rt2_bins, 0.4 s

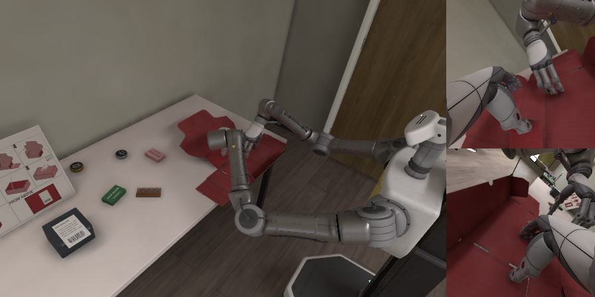R 694 -82 798, 1 1 -100, 4 100 1, 83, tips 11 2 134, 25 101 135, 6 101 135, -11 101 131. L 763 40 866, 13 -31 -94, -36 87 -34, 82, tips 11 -3 134, 25 -101 135, 6 -101 135, -11 -101 131. Base. Camera 182 1006 1748, 41 -66 -62, -81 -59 9

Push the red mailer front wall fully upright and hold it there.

0 128 128 128 128 128 128 35 128 128 128 128 128 128 129 128 127 128 128 128 100 162 168 134 131 141 36 127 132 128 128 125 129 128 124 128 128 125 128 128 128 128
